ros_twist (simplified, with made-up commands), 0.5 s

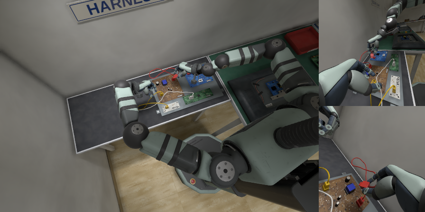R 568 31 150, 17 38 -91, 94 21 26, 8, tips 12 24 105, 13 52 106, 5 38 55, -8 35 49. L 514 218 188, -50 -34 -80, -56 83 -1, 12, tips 13 -22 104, 12 -57 105, 5 -37 62, -8 -34 55. Base. Camera 183 385 985, 30 -18 -94, -50 -87 1

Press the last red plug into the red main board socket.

right_twist: {linear: {x: 0.017, y: -0.058, z: -0.023}, angular: {x: -0.46, y: -0.26, z: 0.44}}
right_gripper: {position: 0.000}
right_thumb: {thumb_x: 0.000, thumb_y: 0.000, thumb_z: 0.000}
right_index: {index_x: 0.000, index_y: 0.000, index_z: 0.000}
right_middle: {middle_x: 0.000, middle_y: 0.000, middle_z: 0.000}
right_ring: {ring_x: 0.000, ring_y: 0.000, ring_z: 0.000}
left_twist: {linear: {x: 0.000, y: -0.001, z: 0.000}, angular: {x: 0.00, y: 0.00, z: 0.00}}
left_gripper: {position: 0.012}
left_thumb: {thumb_x: 0.000, thumb_y: 0.000, thumb_z: 0.000}
left_index: {index_x: 0.000, index_y: 0.000, index_z: 0.000}
left_middle: {middle_x: 0.000, middle_y: 0.000, middle_z: 0.000}
left_ring: {ring_x: 0.000, ring_y: 0.000, ring_z: 0.000}
cmd_vel: {linear: {x: 0.000, y: 0.000}, angular: {z: 0.000}}
